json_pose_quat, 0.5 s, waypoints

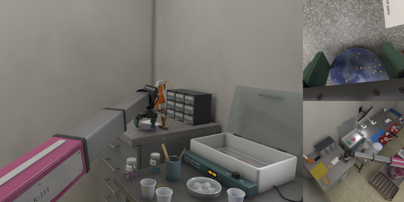R 641 -792 905, 33 -1 -95, -4 -100 0, 91. Camera -512 -153 1247, 85 -50 -17, -51 -86 1
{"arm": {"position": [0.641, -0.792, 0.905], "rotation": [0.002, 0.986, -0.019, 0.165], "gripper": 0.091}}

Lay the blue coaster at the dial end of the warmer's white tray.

{"arm": {"position": [0.627, -0.800, 0.986], "rotation": [0.003, 0.986, -0.023, 0.165], "gripper": 0.081}}
